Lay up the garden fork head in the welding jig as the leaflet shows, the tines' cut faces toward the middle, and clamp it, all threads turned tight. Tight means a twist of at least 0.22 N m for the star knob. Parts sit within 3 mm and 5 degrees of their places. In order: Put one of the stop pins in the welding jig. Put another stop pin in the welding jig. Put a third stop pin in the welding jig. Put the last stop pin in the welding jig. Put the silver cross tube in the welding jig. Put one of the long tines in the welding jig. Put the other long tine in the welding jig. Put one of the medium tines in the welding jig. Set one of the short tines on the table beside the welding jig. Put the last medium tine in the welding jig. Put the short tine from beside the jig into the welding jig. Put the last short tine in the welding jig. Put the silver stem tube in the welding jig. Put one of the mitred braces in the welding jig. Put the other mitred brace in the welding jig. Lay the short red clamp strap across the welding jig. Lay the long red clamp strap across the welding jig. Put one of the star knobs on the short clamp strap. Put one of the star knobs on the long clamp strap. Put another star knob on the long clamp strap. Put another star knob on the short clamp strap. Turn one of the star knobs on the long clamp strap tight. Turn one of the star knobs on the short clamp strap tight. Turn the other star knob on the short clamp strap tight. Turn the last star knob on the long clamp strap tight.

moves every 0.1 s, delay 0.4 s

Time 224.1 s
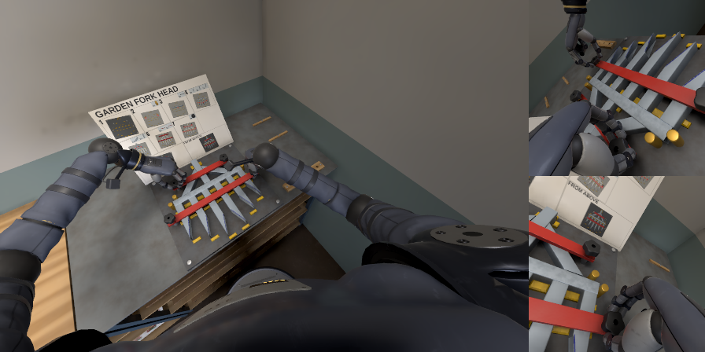C556 R488642353500600500473500596026t514526624i525566626m507567625r491541558l479540553e566617299 L415642337500600500402500479016t526468623i524440624m506434624r490459557l479460552e381592258 E486556

Rt506527491m500486494 Lt496479492
R501499501t503513497i499493498m500493498 L499498506t495483494i498508498m499512496r500499500l500500501
Rt499500500i500501500m500501500 Lt494496499i499498500m499503498r500500503
R500498501t499499500i500502500m499502500 L499497505t492511502i501489501m500495500r500502508l501502504
R500498501t499498500i500503500m500503500 Lt492515502i500487501m501493500r500502505l501502505
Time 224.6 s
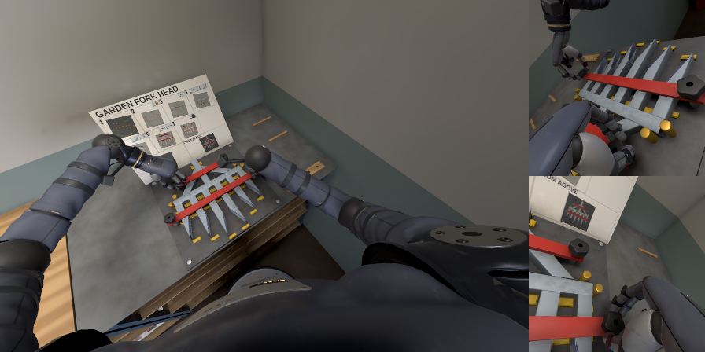C556 R488642353500600500487500599026t514526624i524566625m506567625r490542556l478542551e562619298 L415642336501600500400501495012t526465622i523441624m506434625r490458556l478459551e382592262 E486556

R500498501t500497500i500503500m500503500 L499497505t490516502i500487501m501493500
Rt500496500i500505500m500504500r500498502l500499502 Lt488512500i500494500m500496500r500500502
Rr500498506l500499503 Lt491504500l500500502
Rt501498500l501497504 Lt497499500i500501500r500500502
R500500499t501500500l501499505 Lt500497500r500500502l500500502
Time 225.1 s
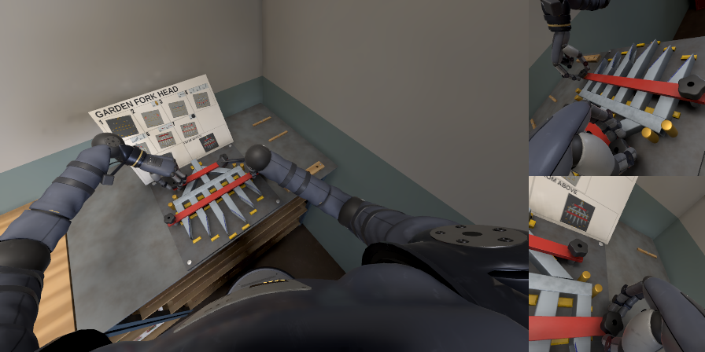C556 R488641353500600500487500599031t514523625i524569626m506569625r490542556l478542551e562619299 L415641337501600500400501495027t525473624i524432625m506430625r490459562l479460555e382591262 E486556

Rr500500502 Lt502497500
Ri499500500r500500502l500500503
Rr500500502 L499500500r500500501l501500501
R500500499r500500502l500500502
Rr500500502
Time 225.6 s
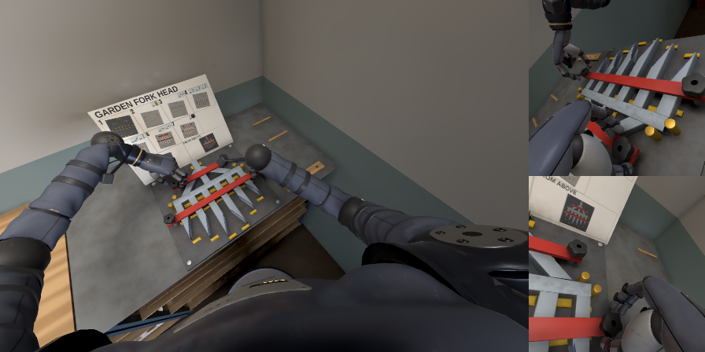C556 R488641353500600500487500599039t515519625i524574626m506573625r490540562l479539556e562619299 L415641337500600500400500494040t514481624i524427625m506426625r490459565l478460558e383591262 E486556

Rr500500502
hold
R500501500500496500500 L500500500500495501500t500495500i500505500m500504500
R500502500500479500500 L500502500500474501500
R500502500500463500500 L500503500500454500500i500505500m500504500
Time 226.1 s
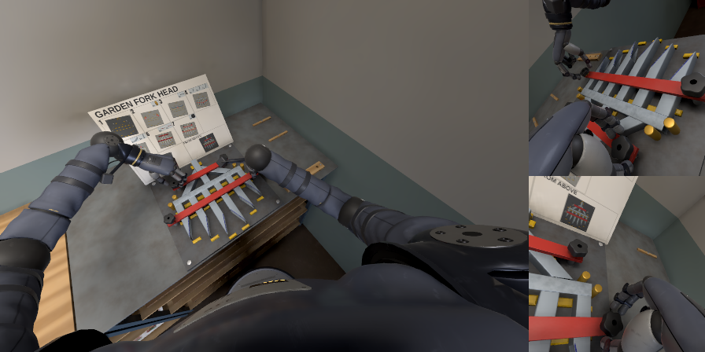C556 R488641353500600500487500599039t515520625i523574626m506573625r490540565l478539559e562619298 L415641337500600500400500494038t515480624i524427625m506426625r490459566l479461560e382591262 E486556

R500500499500459501500 L500501499500449500500t500501500i500505500m500504500
R500499499500460501500 L501499499501452499500i500501500m500504500e491506466
R501500501500459500500 L500499500501469499500t501492499i499504499m500503499r500500499
R500500501500456501500 Lt502480495i498509497m500508497r500500497l500500497
R499500501499455501500 L498501501500499500500t503474492i498513496m499511495
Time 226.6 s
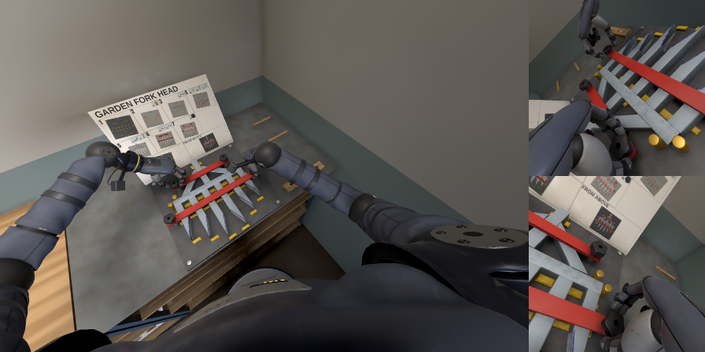C556 R488642352501600500458501591039t515520625i523574626m506573625r490540566l478539560e570616300 L415642337499600500409499459030t515476624i524431626m506430625r490459566l479461560e379593253 E486556

R500499501499456501500 L499500501500502500500t501479494i499511497m499509497r500500497
R500499501500470501500 L499500501500515500500t501477492i499512496m499510496r500500497l501500498
L499500501500532500500t501474491i498514496m500512496l501499498
L499500500500541500500t500473490i498515495r500500497l501499498
R500499501 L500500500500542500500t497474491r500500497l500500498
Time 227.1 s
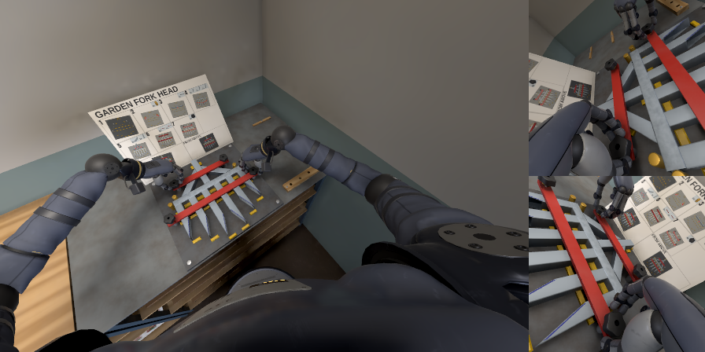C556 R488642352501600500403501525039t515520625i523574626m506573625r490540566l478539560e579605309 L415642337500600500437500423026t516474624i524433625m506432625r490460563l479460557e376594244 E486556

L501500499500538500500t493475491i498516495l500500498
L502500498500532500500t489475491m501509496r500499497l500500498
L501499498500526500500
L500499499500519500500t486476491l500499498
L500500501500512500500
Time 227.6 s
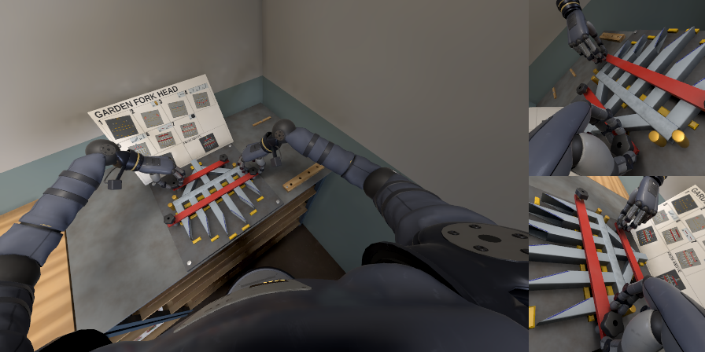C556 R488642352500600500400500507039t515520625i523574626m506573625r490540566l478539560e579602311 L414642338500600500404500472023t525472623i524432625m505435624r490460559l479460554e380593255 E486556

Lt484478491i498512496m501511496r500499499
L500499501t482478491m502511496
hold
Lt482478491r499499499l500499500
hold
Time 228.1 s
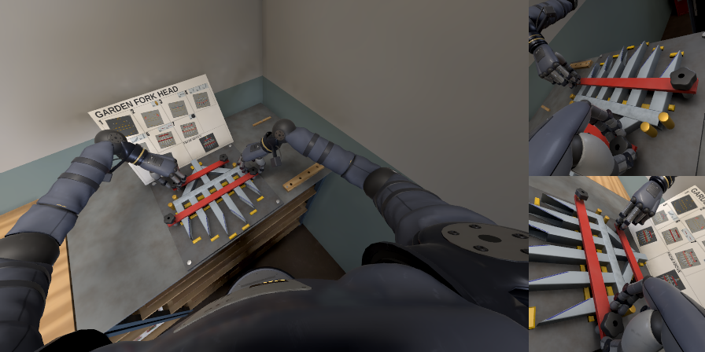C556 R488642353500600500400500507039t515520625i523574626m506573625r490540566l478539560e579602312 L415642337500600500400500507020t526470623i524435625m504434624r490459557l478459551e385592265 E486556

hold
R501501502 Lt484478491i499509497
hold
hold
R500501501
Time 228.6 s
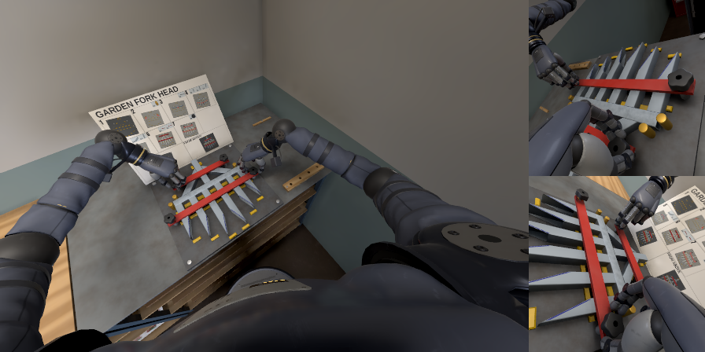C556 R488642353500600500400500507039t515520625i523574626m506573625r490540566l478539560e578602312 L414642337500600500400500508019t522469623i524437624m506432625r490457556l478458551e385592266 E486556

hold
R500501501500499500500t500506500i500494500m500495500 Lt495488496i499505499m500508497
R500501501500497500500 L501498505t498498500i500501500m500502500
R500501501499497500500i500494500m500495500 Lt500501500i500499500m500499500
Rt500500499i500494500m501495500 L500497504t498502500i500498500m500497500
R500500501500500500500i500499500m501495500 Lt497503500i500497500m500496500
Rt500510498i500495499m500497499r500500499 Lt496506500i500495500m500495500r500501501l500501501
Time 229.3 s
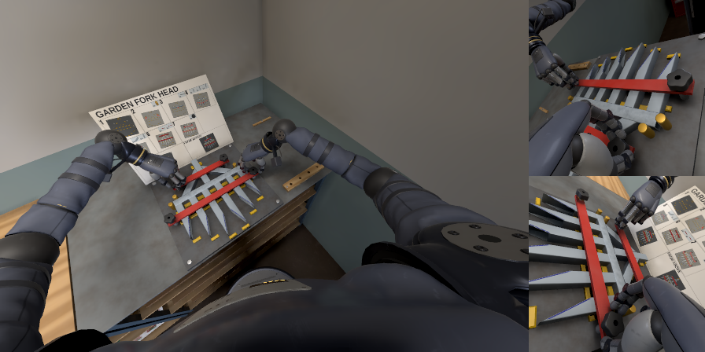C556 R488642353500600501400500507037t515521625i523572626m506572625r490540566l478539560e579602312 L414642337500600500400500508019t522469623i524438624m507432625r490457556l478458551e385592266 E486556

R501501501500501500500t501522495i499491497m499493497r500500497l501500498 Lt493507500i499493500r500501502l500500503
R501500500500502500500t502528492i498487496m499490495 Lt491507500i499493500m500499500r500502506l500501504
R500500500500508500500t502528491i498486495m499489495r500500497l501500497 Lt494504500i499496500r500501504l501502506
R500500501500523500500t503526491m500488495r500500497 Lt498501501r501502504l501502503
R500500501500536500500t505529490i498485495m500487495l501500498 Lr501502503l500500502
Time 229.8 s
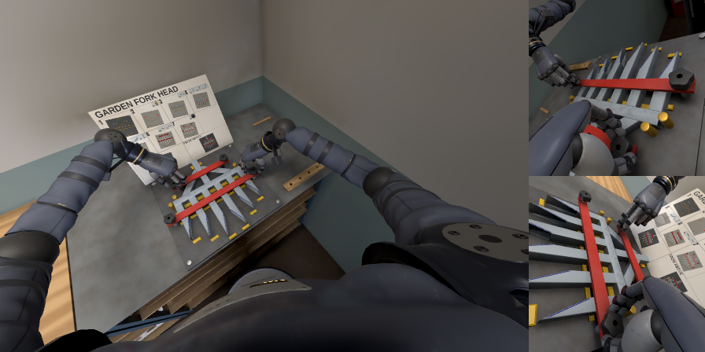C556 R488642353500600500400500504029t515523624i524567626m507567626r490540566l478539560e578602312 L415641337500600500400500508029t523475624i525433625m507428625r490458556l478458551e385591265 E486556

R500500501501541500500r500500497l501500498 Lr500501503l500500502
R500500502501540500500t507529490m499486494l500500498 Lt500499500
R500500502500535500500r500501497l500500498 Lr500499503l501501502
R501500502500529500500 Lr500499501
R501500503501522500500t512529490i497488496m498485494r500501498l500501498 Lr500499501
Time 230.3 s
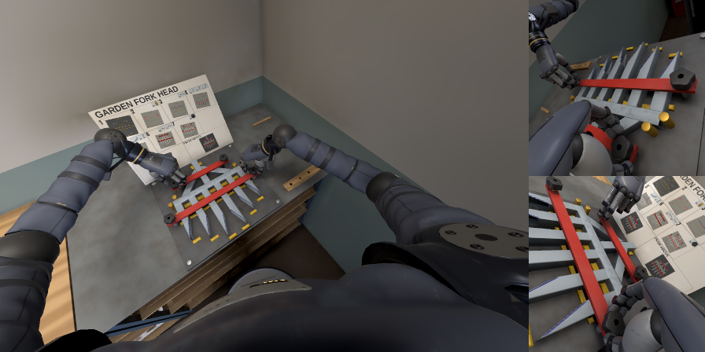C556 R488642353500600499407500536026t513526624i524566625m507568625r490540561l479539556e580604309 L415641338500600501400500508039t515480624i523426625m507427625r490461563l478460557e385591266 E486556

R502499503501515499500 Li500500501
R503499503500508499500t515530490r500501498l500501498
hold
hold
Rt514530489r500502499l500501499
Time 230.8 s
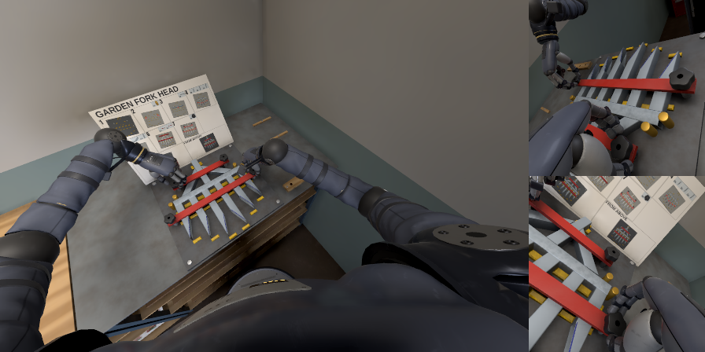C556 R488642352499600500442500581025t509526624i524563625m507568625r490540558l479540553e575612303 L415641337500600501400500508038t515480624i523426625m507427625r490460566l479461559e385591266 E486556

hold
L502500501
hold
Rt514529489m499484493 L502499501
hold
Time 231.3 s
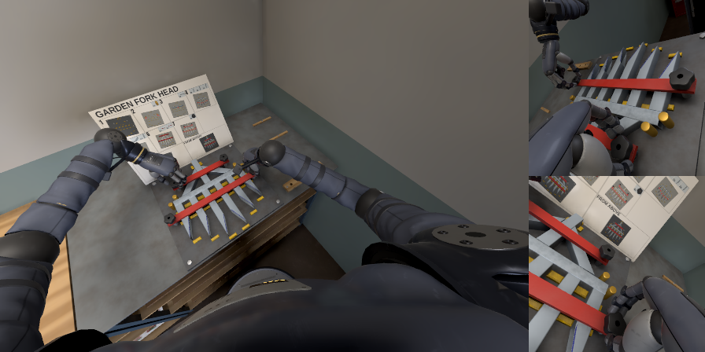C556 R488642352500600500447500585025t511526624i524564625m506568625r490542556l478541551e574613302 L415641337500600501400500508038t515480624i523426626m507427625r490460566l479461559e385591266 E486556

hold
Rt510525492i498490497m499487495
R503498502t504511498i499496499m500494498
Rt499500500i500501500m500501500
R502497503t499498500i500502500m500502500
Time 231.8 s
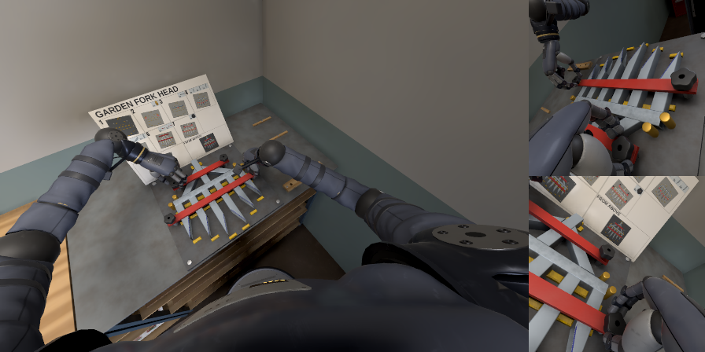C556 R488642352500600500447500585025t515526624i524564625m506568625r490543555l478542551e574613302 L415641338500600501400500508038t515480624i523426626m507427625r490460566l479461559e385591266 E486556

Rt500498500i500503500m500503500
Rt500497500i500503500m500504500
Rt500496500i499506500m500504500r500498504l500499503
Rm500502500r500499503
Rt500499500r500498507l501498506
Ri500501500r500499504l501499503 L500500500
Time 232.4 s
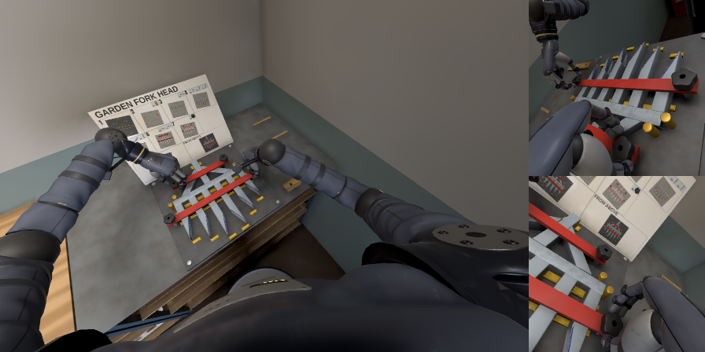C556 R488641353500600500448500585031t515523625i524567625m506570625r490543555l478542551e573613302 L415641338500600501400500508038t515480624i523426626m507427625r490460566l479461559e385591266 E486556

R500500499
R500500498r500500502l500500502
hold
Rr500500502
Rr500500502l500500502
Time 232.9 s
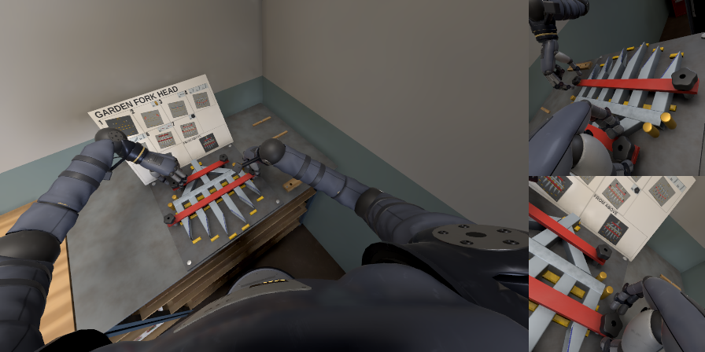C556 R488641353500600500448500585039t515520625i523573625m506574625r490541562l478540556e573613303 L415641338500600500400500508038t515480624i523426626m507427625r490460566l479461559e385591266 E486556

hold
R500501500500490500500t500506500i500495500m500495500r500500502 L500496500t500501500
R500502500500473500500 L500488500
R500502500500472500500t500506500i500495500m500495500 L501481496500495500500
R501500501500486501500t500501500i500495500m500495500 L502477490500486500500
Ri500495500m500495500 L502482483500477500500
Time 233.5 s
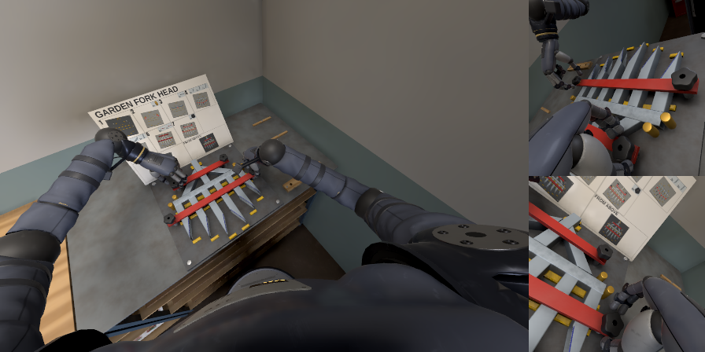C556 R488641352500600500448500585039t515520625i524573625m506574625r490540565l478539559e573613302 L415641338500600500400500508038t515480624i523426626m507427625r490460566l479461559e385591266 E486556

R499499500500501500500t499506498i500498499m500498499 L502491477500470500500
Rt500519495i499493498m500494497r500500498l501500498 L504499474500466500500
R500500500500501500500t502530490i498489496m500489495r500500497 L505502474500465500500
R501499500500510501500t503532489i498487496m500487495l501500497 L505504474500465499500
R500499500500527500500t502531489i498486496r499500497 L505504474500465499500
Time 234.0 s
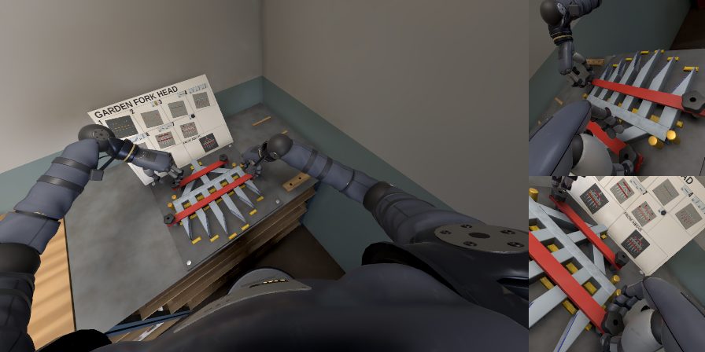C556 R488642352500600500424500565029t516523625i524567626m506567626r490540566l478540559e578609305 L415632334499600501401499488039t515480624i523426626m507427625r490460566l479461559e379590257 E486556

R500499501500538500500m499486494r499500497l500500498 L505505474500465499500
R501499501501541500500t506530489r500500497l500500498 L505505474500464499500
R502499502501539499500t512530489i498489496m498484493r500500497l500501498 L506504474499465500500
R504499502500534499500 L506504475499465500500
R504499502500528499500t519529490i497491497m499482493r500501497l500501498 L505504479500469500500
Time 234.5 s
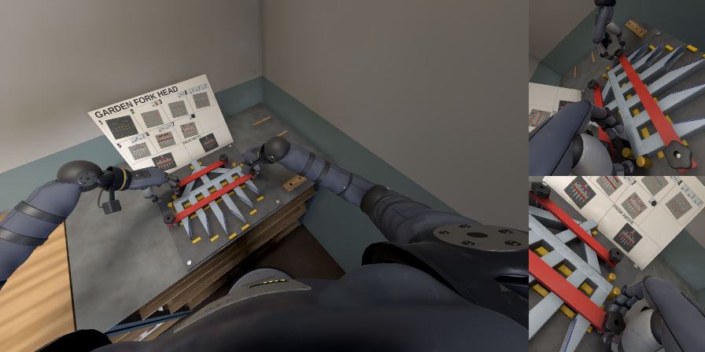C556 R488642352500600499438500579025t513526624i524565625m507568625r490540563l479540556e575612303 L418633319499600500429499430039t515480624i523426626m507427625r490460566l479461559e370587231 E486556

R504499502500521499500 L504506484500476500500
R504499501500514499500t521529490r500501498l500501498 L503509490500485500500
R504499501500508499500 L502513496
Rt523529489i496489496m498481492r500501499l500501498 L501512499
L501506500
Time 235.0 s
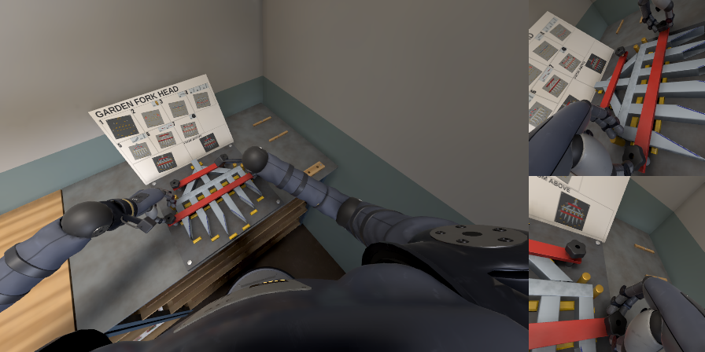C556 R487642352499600500498500600023t505528623i526563624m506569625r490540559l478541554e560619298 L421635306500600500485500401039t515480624i523426626m507427625r490460566l479461559e369585217 E486556

hold
Rt522530488r499501499
hold
Rt512515497i498494498m499490497
R504498501t499500500i500499500m500499500r501499501
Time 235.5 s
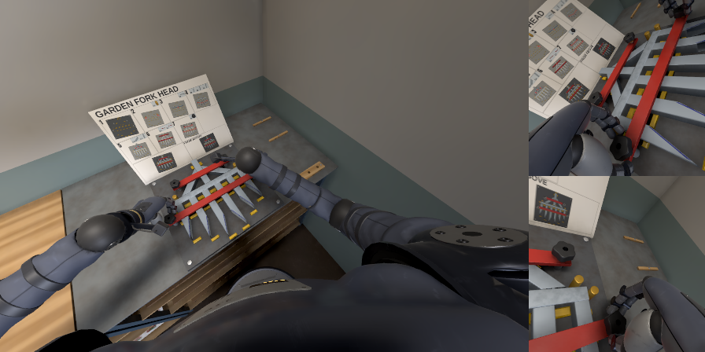C556 R487642352499600500510500599023t507528623i526563625m507570625r490542557l478542551e557620297 L421641303500600500499500400039t515480624i523426626m507427625r490460566l479461559e371588215 E486556

Rt500498500i500501500m500501500
R503498501t500498500i499503500m500503500
R502498500t501497500i499503500m500504500
Rt502494500i500507500m500506500r500499502l500499501
Rt505495501i499507500m500502500r499500504l501498505 L500500500500499500500
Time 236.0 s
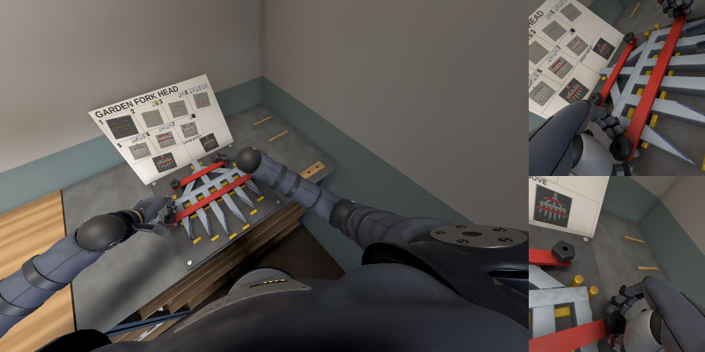C556 R488642352500600500510500599025t507527624i527563625m507570626r490542556l478542550e556620297 L421641303500600500498500400039t515480624i523426626m507427625r490460566l479461559e371588215 E486556

Rt506497501i498505500m500499500r499499503l500498504
Rt505500500r500499506l501498506
R500496499t503500500m500499500
R500489499t502500500r500500504l501500504
R495482502500496500500l500500502e498493510
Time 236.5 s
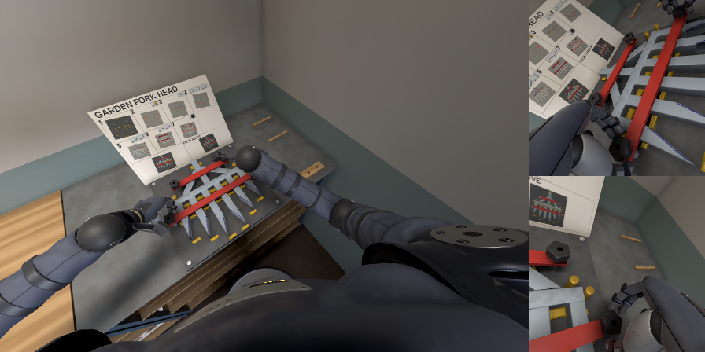C556 R488641353500600500512500599038t509520624i526572625m507575626r491541559l478541552e556620298 L421641303500600500499500400039t515480624i523426626m507427625r490460566l479461559e371589215 E486556

R488479506500489500500r500500501e497489516
R479483511500481500500r500500501
R470492516500473500500
R465499518500468500500
R464504519500467500500
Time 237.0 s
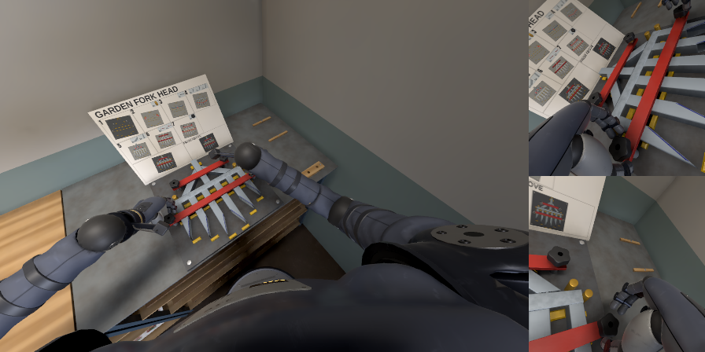C556 R487637353500600500509500600039t514520624i524574625m507573626r490540565l479539559e555618300 L421640303500600500499500400039t515480624i523426626m507427625r490460566l479461559e371589215 E486556

R464506519500467501500
R464506518500468501500
R470507516500473501500
R478509512500480501500
R487511507500488501500
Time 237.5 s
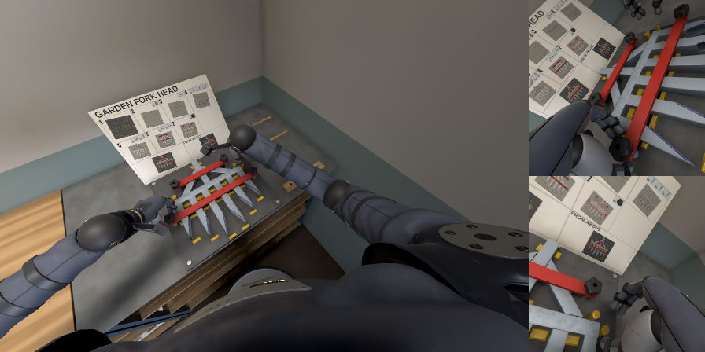C556 R471633361501600500460501592039t515520624i524574625m507574626r490540566l479539559e551611309 L421640303500600500499500400039t515480624i523426626m507427625r490460566l479461559e371589215 E486556

R495514502501495501500
R500512500
hold
hold
hold
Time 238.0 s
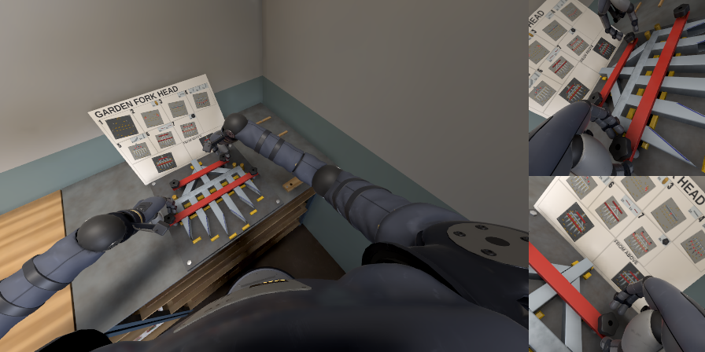C556 R457638368501600499425501566039t515520624i524574625m507574626r490540566l479539559e544604315 L421640303500600500499500400039t515480624i523426626m507427625r490460566l479461559e371589215 E486556

R497500502 L500500503
R494500503 L498500506
R487500499 L491500510
R481500496t501501500 L485500513
R478500502 L487500518
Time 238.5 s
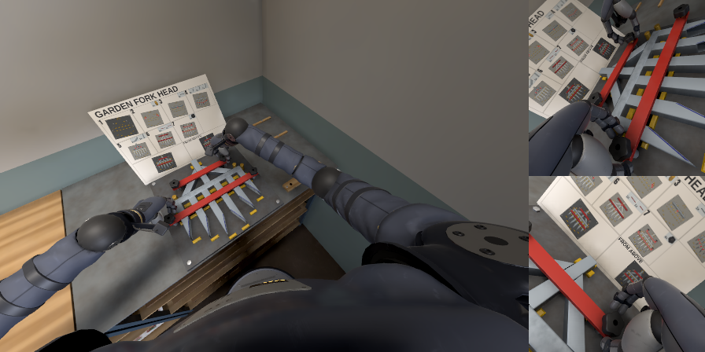C556 R457641369500600500424500565039t515520624i524574625m507574626r490540566l479539559e544605314 L421640303500600500499500400039t515480624i523426626m507427625r490460566l479461559e371589215 E486556

R479500512t502506499 L495500523t498492499
R489500521t501508499 L508500522t500489499
R502500524t499508499 L519500516t503488499
R516501519 L525499504t507490500
R524500511t495501500 L526500491t509495500
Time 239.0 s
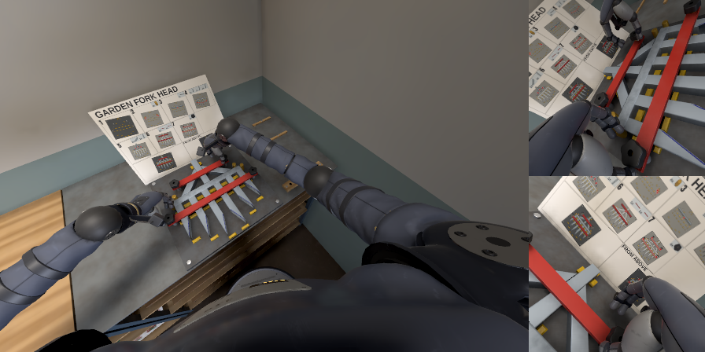C556 R449641369500600500424500565044t515514625i524574625m507574626r490540566l479539559e537603315 L416640309500600499499499400047t515488625i523426626m507427625r490460566l479461559e371589218 E486556

R526501498t495497500 L518501481500500500500t508502501
R521502486t495492501e525510497 L505501476t506506501
R509502478t498489502 L490500479t501507501
R498502476t501489502 L482500486t499507501
R487501481t505492501 L478501497t495507501
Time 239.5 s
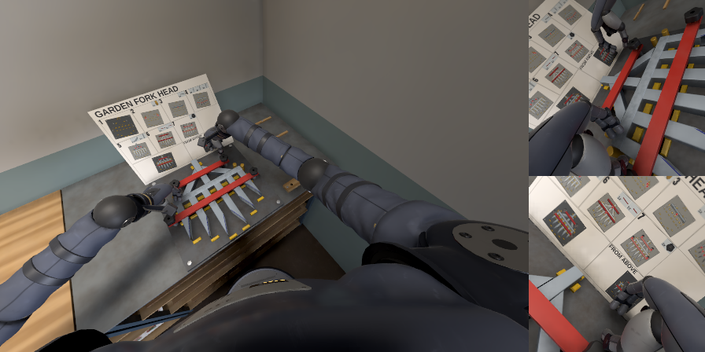C556 R451640377500600500424500565030t518529623i524574625m507574626r490540566l479539559e535599316 L424640313500600500499500400029t513471623i523426626m507427625r490460566l479461559e376597223 E486556

R479501488t507496501 L477500509t492505501
R476500501t506500500 L483501518t492500500
R481500513t504503500 L494501524t492495499
R492501520t502504500 L509500523t496492499
R504501523t500504500 L520499516t500490499
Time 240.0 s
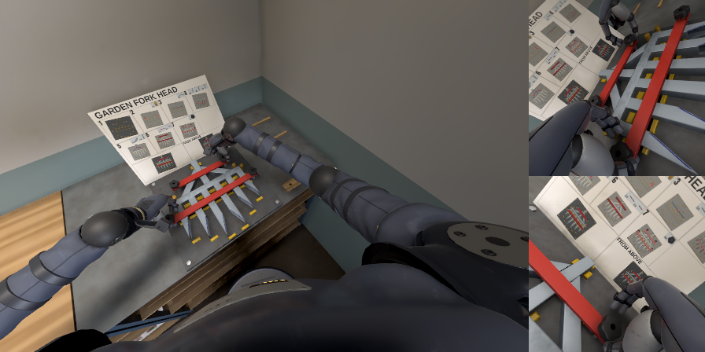C556 R453641369500600501424500565043t511516624i524574625m507574626r490540566l479539559e541604315 L420641305500600500499500400041t522482625i523426626m507427625r490460566l479461559e371590216 E486556

R515500518t497504500 L525499503t505491500
R524500511t493502500 L525499492t509494501
R528502499t492497500 L519500482t510502501
R525503487t491491501 L508502476t510509502
R512503478t495486501 L492502477t507512502
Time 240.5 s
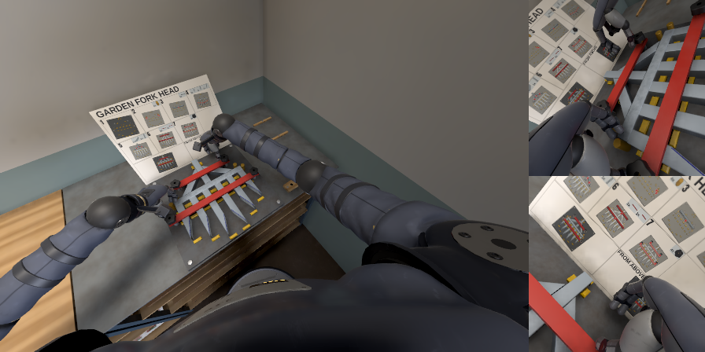C556 R447641375500600500424500565040t522519625i524574625m507574626r490540566l479539559e533599316 L420641314499600499499499400040t504482623i523426626m507427625r490460566l479461559e375595223 E486556

R498502475t498487501 L481501484t502513502
R486500480t501493500 L476501497t498510501
R479501489t503497500 L477501508t495507501
R478501502t504500500 L486501518t494502500
R483501513t503503501 L497500524t493497500
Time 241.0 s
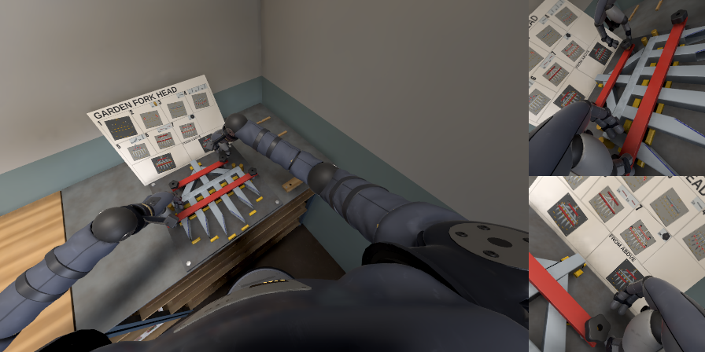C556 R455642373500600500424500565037t511522624i524574625m507574626r490540566l479539559e540603315 L424641306499600500499500400033t520475624i523426626m507427625r490460566l479461559e373594218 E486556

R493500520t502505500 L508500522t495491500
R502500523t500509500 L518500516t500487500
R515501521t496510500 L525499505t506485500
R525501514t492506500 L527500495t513487500
R530502501t490500500 L522501484t514494501
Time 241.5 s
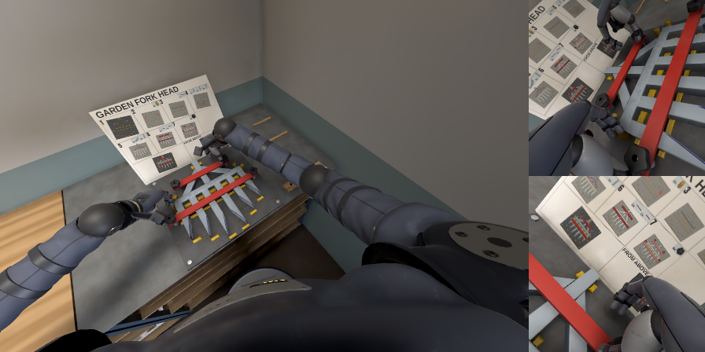C556 R447642371500600500424500565048t516511624i524574625m507574626r490540566l479539559e534602315 L416641311500600499499499400051t514493625i523426626m507427625r490460566l479461559e372592220 E486556

R527503488t492494500 L511501476t513504502
R512502478t496490501e520512496 L494501476t509510502
R496500475t499493500 L481502483t505512502e486476483
R485500482t501495500 L476502497t500510501
R478501490499499500500t505498500 L476501509t496508501
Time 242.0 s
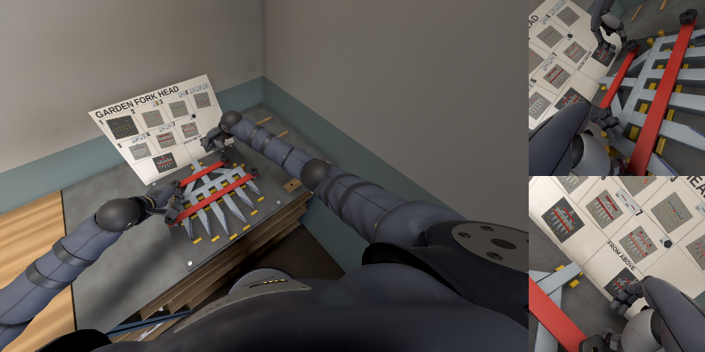C556 R453641377500600500424500565029t515530623i524574625m507574626r490540566l479539559e538600316 L425641311500600500498500400026t512468622i523426626m507427625r490460566l479461559e376598222 E486556

R478501503t506502500 L485501518t495503500
R481500513t506505500 L495501524t494496500
R491501521t503507500 L507500523t494489500
R502501525t500508500 L518500518t496482500
R515501520t497506500 L525500507t503479500
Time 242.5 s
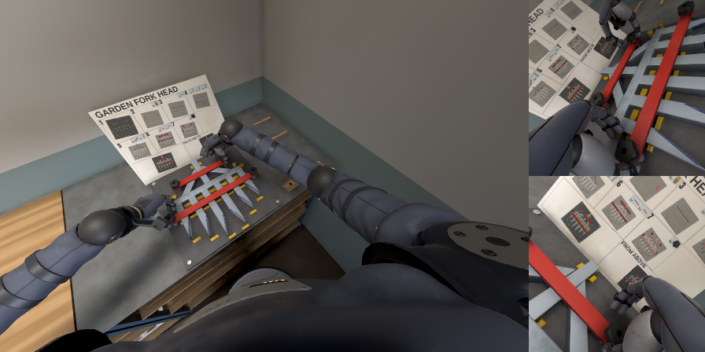C556 R451642368500600500424500565045t510513624i524574625m507574626r490540566l479539559e539604315 L418641307500600499499499400045t525487625i523426626m507427625r490460566l479461559e370589217 E486556

R526501513t494503500 L528499496t512480500
R529502500t493499500 L523500484t513489500
R525502487t493493501 L511501476t512501501
R511502477t497490501 L493501477t509507502
R496501475t500492501 L480501483t506511502
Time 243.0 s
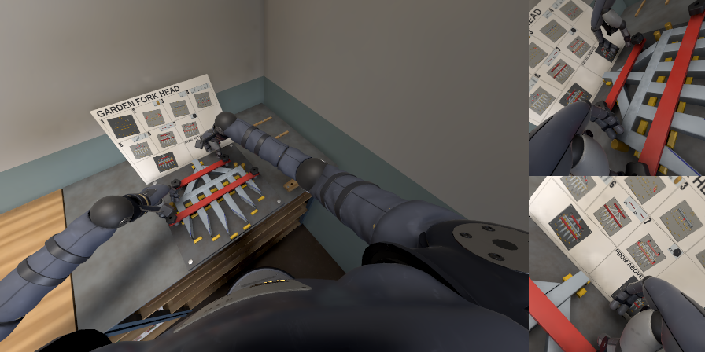C556 R449641377500600500424500565035t521524624i524574625m507574626r490540566l479539559e535598317 L421641314499600500498500400040t501481623i523426626m507427625r490460566l479461559e376596224 E486556

R484500477t502494501 L471502493t500513502
R480501479t504498500 L469503499t496513502
R493501482t504500500 L476502494t491510502
R510501486t502502500 L493501485t492503500
R524500498t501503500 L514499483t492499500
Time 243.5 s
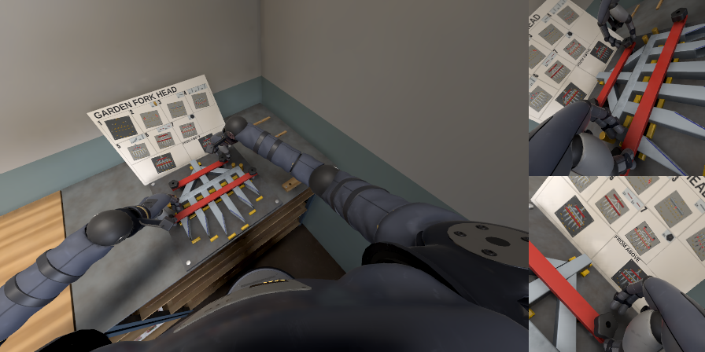C556 R455642371500600500424499565040t510519624i524574625m507574626r490540566l479539559e541604315 L422641305500600500499500400028t525469623i523426626m507427625r490460566l479461559e371591217 E486556

R528499511 L527498488t494497499
R523500522 L533500497i501503499
R517501529m498491498 L535501505t499498500i502510499
R507501525i498496500m498492498 L529500512i501511498
R495499517500501500500m499498499 L514499518i501503500m501506499
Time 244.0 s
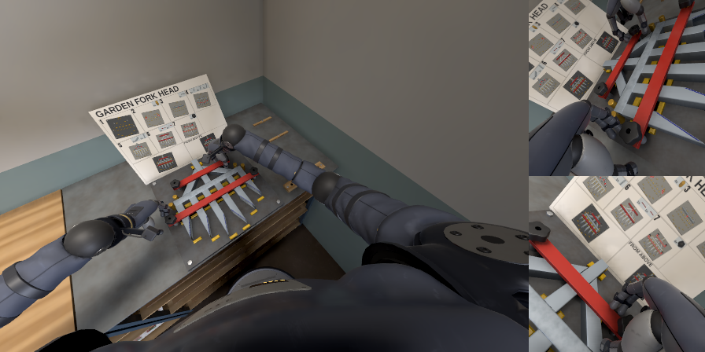C556 R456642363500600500424500565041t515518625i524574625m507575626r490540566l479539559e546607312 L416642300499600500499500400043t518484625i523423626m507427625r490460566l479461559e369582211 E486556

R491499508m500501500 L502499513i500499500m500501500
R492500503
R497500500 Li500499500
hold
hold
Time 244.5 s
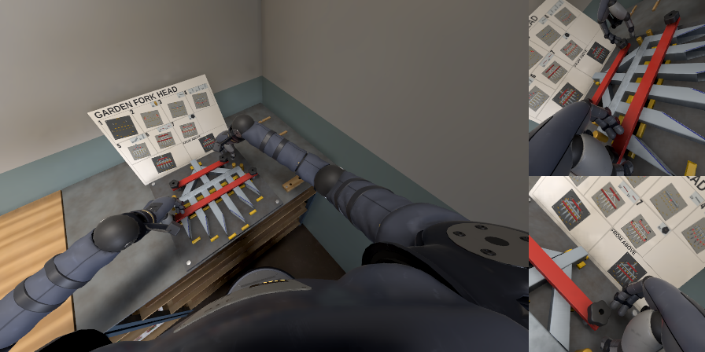C556 R460642374500600500424500565038t515520625i524574625m506572625r490540566l479539559e544603315 L427642303500600500499500400038t515480624i523428625m507426625r490460566l479461559e374597218 E486556

hold
hold
R499500501 L498501500
hold
hold
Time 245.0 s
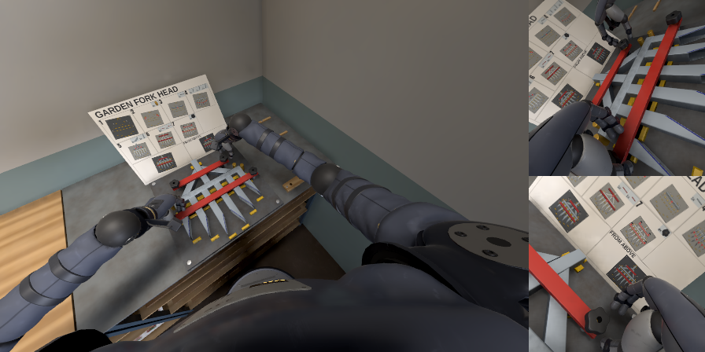C556 R459642375500600500424500565039t515520625i523573626m506574625r490540566l479539559e543603316 L427642306500600500499500400039t515480625i524426625m507427625r490460566l479461559e375597219 E486556

R501500500
hold
R494500496 L493500502
R482500490 L481500507
R477500483 L473500506
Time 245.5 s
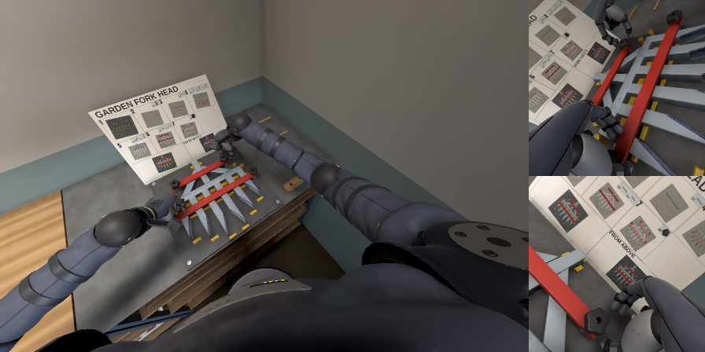C556 R459642375500600500424500565039t515520625i523573626m506574625r490540566l479539559e543603316 L427642306500600500499500400039t515480625i524426625m507427625r490460566l479461559e375597219 E486556

R481500475 L468500498
R489500471t509506500e505509493 L470500489t492495499
R502500478t508509500 L480500483t487491499
R516501491t502502500 L503501481t496496499
R527500505 L521499484t499499500
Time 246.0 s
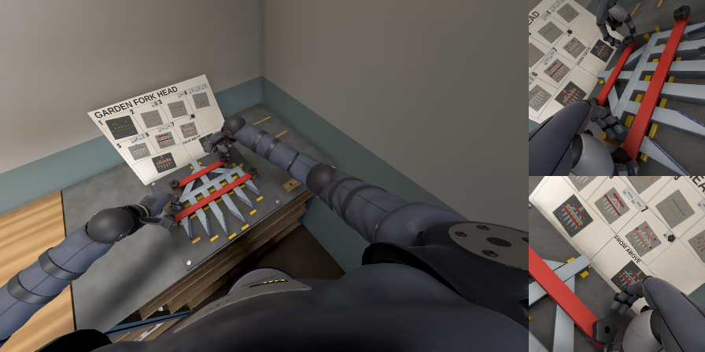C556 R454642372501600500424500565044t507514624i523573626m506574625r490540566l479539559e539603315 L421642307500600499499499400043t524485625i524426625m507427625r490460566l479461559e372593217 E486556

R527500517t499499500 L531499492t501501500
R522501526t499499500 L537500501e513531513
R513501527m499491499 L533500509i501511500
R500499521i499494499m500497500 L524499516i500508499m502504499
R485498510i500498500m500499500 L500499519i500501500m501503499
